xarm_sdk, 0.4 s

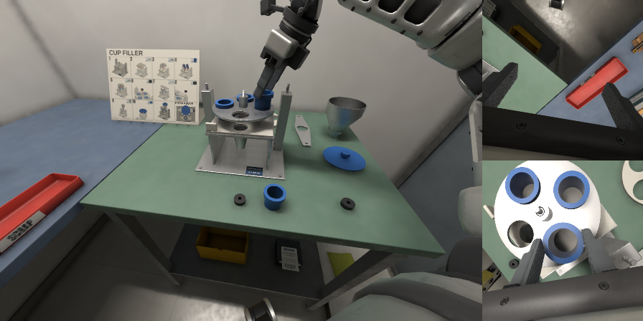R 493 -243 218, 34 24 -91, 57 -82 0, 49. L 287 184 357, 0 0 -100, 0 100 0, 110. Base. Head -22 40. Camera 119 -31 341, 71 -28 -64, -37 -93 0
right.set_servo_cartesian([493.1, -243.3, 218.0, -179.7, -24.8, 34.6])
right.set_gripper_position(381)
left.set_servo_cartesian([287.5, 184.1, 356.7, -180.0, 0.0, -180.0])
left.set_gripper_position(850)
base.move(0.0, 0.0, 0.0)
head.move(-21.7, 40.0)

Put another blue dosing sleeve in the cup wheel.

right.set_servo_cartesian([493.0, -242.8, 195.8, -179.7, -24.8, 34.6])
right.set_gripper_position(319)
left.set_servo_cartesian([287.4, 184.2, 356.8, -180.0, 0.0, -180.0])
